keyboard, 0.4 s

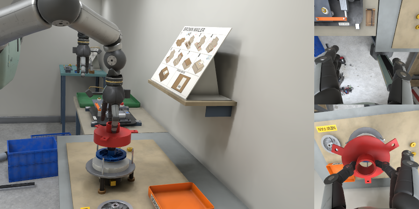R -132 341 1046, 1 100 0, -30 1 95, 41, tips 0 -32 144, 23 88 141, 0 26 146, -23 85 142. L -376 249 1628, 0 100 0, 24 0 -97, 126, tips 0 76 145, 23 -74 147, 0 -74 147, -23 -74 147. Base. Camera 572, 2 23 97, 100 -8 0

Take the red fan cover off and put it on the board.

R> d22 f3 w75 x15 ring 0 -4 2
